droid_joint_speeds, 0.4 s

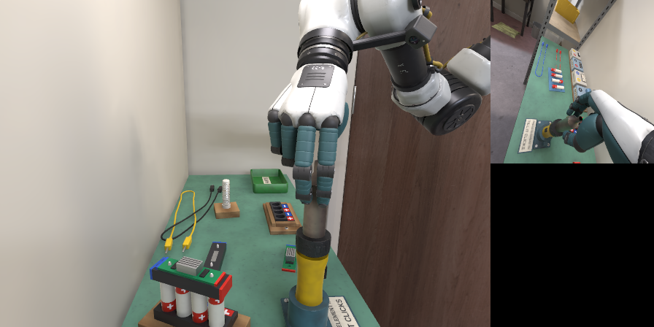R joints 12 34 111 51 -84 -18, 468 -314 990, -1 0 -100, 83 56 0, 29, tips 14 25 124, 24 68 125, 6 68 125, -10 42 58, -22 41 53. Torso joints 441. Base. Camera 707 -95 1103, -52 -81 -27, -84 54 1

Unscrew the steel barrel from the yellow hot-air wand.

[0.03, -0.84, 0.09, -1.84, -0.33, 1.24, 0.69, 0.003, 0.001, 0.000, 0.000, 0.000, 0.000, 0.000, 0.000, 0.000, 0.000, -0.004, 0.006, 0.001, -0.002, 0.006, 0.000, 0.000, 0.000, 0.000]
